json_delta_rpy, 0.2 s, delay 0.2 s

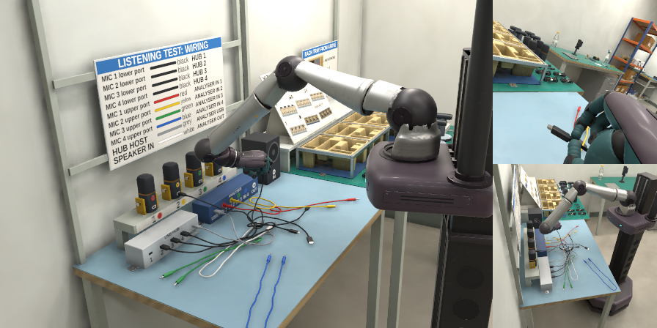R 498 -262 117, -25 -44 -86, -84 -35 42, 0, tips 18 38 106, 19 52 108, 7 45 62, -10 42 56, -22 42 51. Base. Camera 123 1210 729, 26 -90 -35, -96 -27 -4

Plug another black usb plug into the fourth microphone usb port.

{"arm": {"position": {"x": 12.0, "y": -0.5, "z": 1.5}, "rotation": {"roll": -3.3, "pitch": 2.0, "yaw": 10.3}}}
